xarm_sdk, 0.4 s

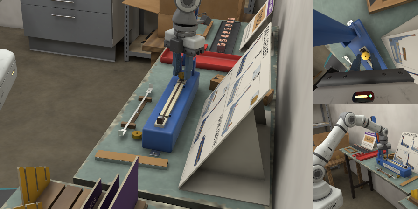R 700 -77 88, 0 0 -100, 69 -73 -1, 30. Base. Camera 506 -1198 592, 10 88 -47, 100 -9 4
arm.set_servo_cartesian([700.5, -76.9, 88.3, -179.7, 0.0, 43.4])
arm.set_gripper_position(229)
base.move(0.0, 0.0, 0.0)

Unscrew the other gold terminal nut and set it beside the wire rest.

arm.set_servo_cartesian([701.9, -77.8, 88.3, -179.6, -0.3, 59.5])
arm.set_gripper_position(151)
